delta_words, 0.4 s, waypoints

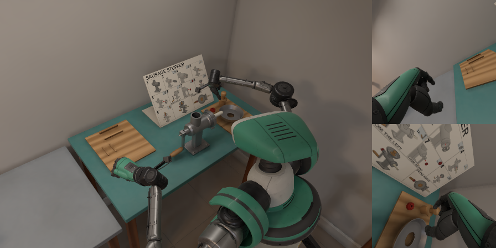R 217 925 1281, 46 88 8, -31 8 95, 30, tips 15 16 124, 15 78 125, 6 43 74, -10 40 66, -21 39 60. L -211 872 676, -41 87 28, 73 49 -47, 31, tips 15 -15 124, 15 -79 125, 6 -44 74, -10 -41 66, -21 -39 59. Base. Camera 1070, 3 67 74, 100 -4 0

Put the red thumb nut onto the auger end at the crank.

R left 21 down 104 away 22 tipaway 8 cw 7 tipright 15 open 1t500500500m500500501r501500500l501500500 L right 0 tipaway 0t500500500i500500500m500500500r500500500l500500499 B500500500
